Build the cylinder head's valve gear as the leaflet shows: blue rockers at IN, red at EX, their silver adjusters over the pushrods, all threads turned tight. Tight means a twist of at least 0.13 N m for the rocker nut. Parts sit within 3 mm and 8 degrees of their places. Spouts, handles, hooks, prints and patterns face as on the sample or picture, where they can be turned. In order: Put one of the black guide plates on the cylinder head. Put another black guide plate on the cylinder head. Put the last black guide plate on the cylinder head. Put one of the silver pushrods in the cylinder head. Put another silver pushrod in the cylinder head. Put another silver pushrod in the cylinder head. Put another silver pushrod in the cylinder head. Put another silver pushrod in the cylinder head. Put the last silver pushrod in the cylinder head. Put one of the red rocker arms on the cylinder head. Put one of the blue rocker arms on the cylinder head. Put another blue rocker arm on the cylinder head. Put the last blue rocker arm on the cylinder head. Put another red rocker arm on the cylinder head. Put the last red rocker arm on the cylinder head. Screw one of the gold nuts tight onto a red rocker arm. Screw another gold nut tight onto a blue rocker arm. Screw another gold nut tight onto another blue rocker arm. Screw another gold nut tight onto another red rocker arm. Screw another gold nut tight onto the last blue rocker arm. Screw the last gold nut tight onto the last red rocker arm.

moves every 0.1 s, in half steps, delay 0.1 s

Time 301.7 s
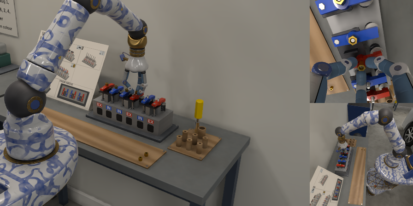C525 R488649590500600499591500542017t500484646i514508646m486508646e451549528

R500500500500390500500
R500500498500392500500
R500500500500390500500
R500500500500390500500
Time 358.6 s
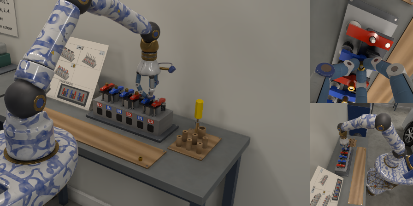C525 R499649582500600500435500424007t500488646i510506646m491506646e442551537

hold
hold
Ri488494493
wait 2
R500498500500498500500t500505498i494497497m507496496
R500498500500492500500t500499500i499500500m501500500
R500498500500466500500i501500500m499500500
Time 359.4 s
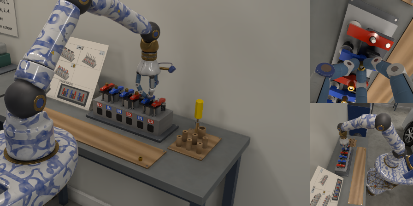C525 R499649582500600499437499422008t500487646i511506646m490506647e442551537

R500498500500438500500t500498500i501501500m499501500
R500498500500412500500i502501499m498501499
R500498500500396500500t500498499
R502500500500390500500
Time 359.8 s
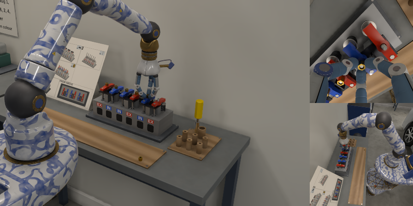C525 R499649582500600499495499400013t500485646i513508646m488507646e445550534

R502500500500390500500t500499500m500501500e524496478
R500500498500388500500t500501500
R500498498500388500500
R500500500500388500500t500500501m498501500
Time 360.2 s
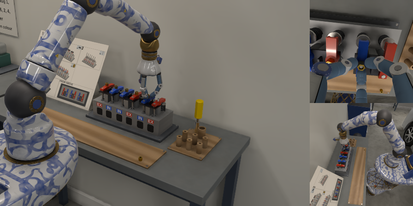C525 R499649582500600499573499432014t500485645i513508646m487508646e449549530

R500500500500390500500i501500501
R500500500500390502500
R498500500500388502500t500499500
R500500500500390500500
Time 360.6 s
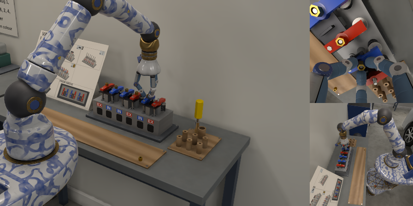C525 R499649582500600499600500510016t500484647i514508646m486508646e453549527

R500498500500388500500t500499500
R500500500500386500500i500501500e526506478
R500500500500388500500
R500498500500390502500
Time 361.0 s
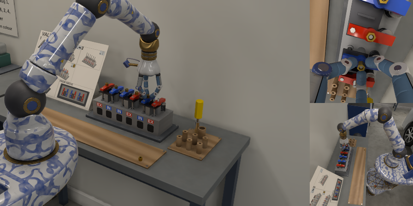C525 R499649582501600499556500583017t500484646i514508646m486508646e458550522

R500500500500390502500
R500502500500390500500
R500500500500388500500
R498498500500388500500
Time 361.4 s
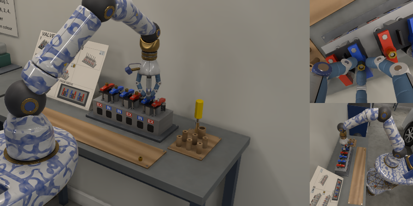C525 R499649583500600499474500597017t500484646i514509647m486508646e463552519

R500500500500388500500
R500500500500388500500e527514480
R500500500500392500500
R500500498500406500500
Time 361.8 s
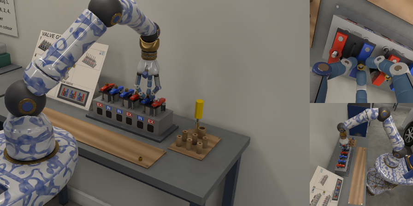C525 R499649583500600500410500544017t500484646i514509647m486508646e468555515

R500500500500424500500
R500500500500458500500
hold
hold
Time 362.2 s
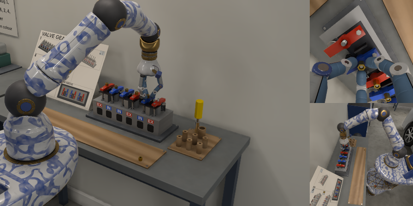C525 R499649583500600500400500510017t500484646i514509647m486508646e470556513

Rt500502500i498498500m502499500
R500500500500506500500t500505500i496497500m504498500
R500500500500532500500
R500500500500560500500t500505500i496497500m504498500
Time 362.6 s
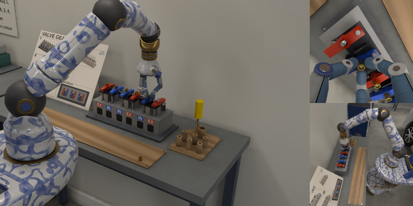C525 R499649583500600500402500520011t500487647i512507647m488507646e470556514

R500498500500586500500t500499500i499500500m504498500
R500500500500602500500t500503499i496499498m502498499
R500500500500608500500t500508496i490495494m508494495
R500500500500610500500t500513493i484492490m513491491
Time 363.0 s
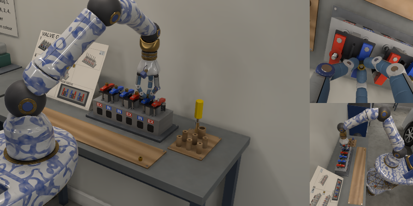C525 R499649583500600500441500581008t500488647i511506647m490506647e465553517

R500500500500610500500t500514493i483491490m515491490e483492513
R500498500500608500500t500513493i484491490
R500498500500610500500
R500498500500608500500
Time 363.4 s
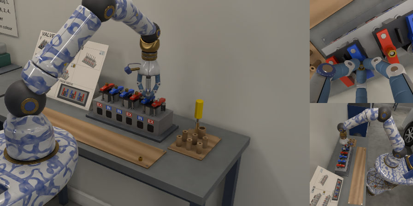C525 R499649582500600499521501598007t500489646i510506646m490506646e460551521

R500498500500610500500
R500498500500608500500
R500498500500610500500
R500498500500610500500
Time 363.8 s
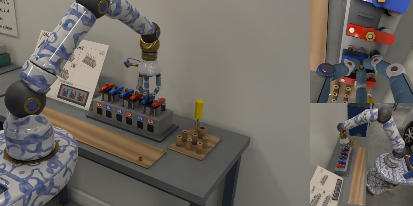C525 R499650582500600499587501549007t500489646i510506646m490506646e456550525

R500498500500608500500
R500498500500606498500
R500498500500598498500
R500498500500584500500
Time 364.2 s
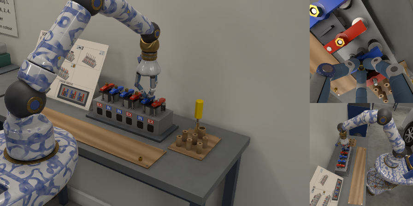C525 R499650582500600499596500471007t500489646i510506646m490506646e451549528

R500498500500570500500e494500506
R500498500500558500500
R500498500500550500500t500510494i488492492m512493492
R500498500500542500500
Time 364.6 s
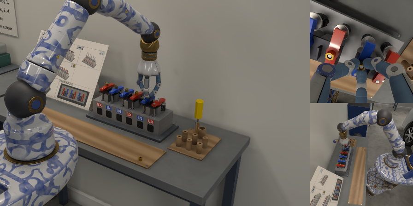C525 R499650582500600499572500431007t500489646i510506646m490506646e449549530

R500498500500536500500m512492492
R500498500500532500500i487493493
R500498500500528500500
R500498500500524500500
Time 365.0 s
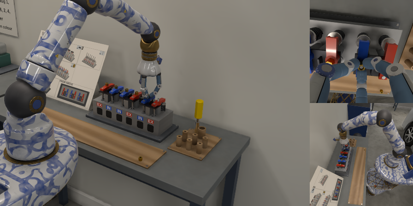C525 R499650582500600499552500415007t500488646i511505646m491506646e448550531

R500498500500520500500
R500498500500518500500
R500498500500516500500t500512494i484493491m512490491
R500498500500514500500i483493490m513489491
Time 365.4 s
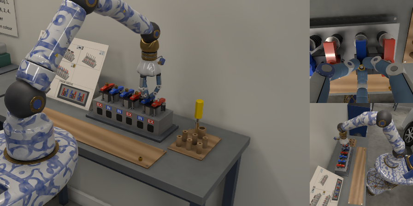C525 R499649582500600499539499408007t500488646i511504646m491507646e447550532

hold
Rm512488491
hold
hold
R502498500500506500500t500520488i474489481m521483482
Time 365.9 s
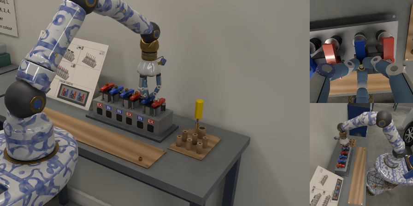C525 R499650582500600499536499407007t500488646i511504646m491507646e447550532

R502498500500512500500t500529480i464483468m531478469
R500498500500512500500t500530479i464483467m532477468
R500498500500512500500
R500498500500512500500
